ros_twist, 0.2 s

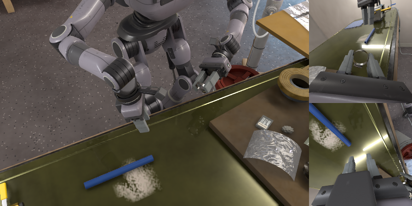R 476 -485 139, 16 20 -97, -73 68 2, 33. L 485 -236 126, 22 -95 -22, -87 -10 -48, 37. Camera 853 -781 783, -49 44 -76, 67 74 0

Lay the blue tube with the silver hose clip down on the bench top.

right_twist: {linear: {x: 0.013, y: -0.139, z: -0.025}, angular: {x: -0.46, y: 0.20, z: 0.43}}
right_gripper: {position: 0.043}
left_twist: {linear: {x: -0.015, y: 0.033, z: 0.002}, angular: {x: -0.19, y: 0.18, z: 0.00}}
left_gripper: {position: 0.027}
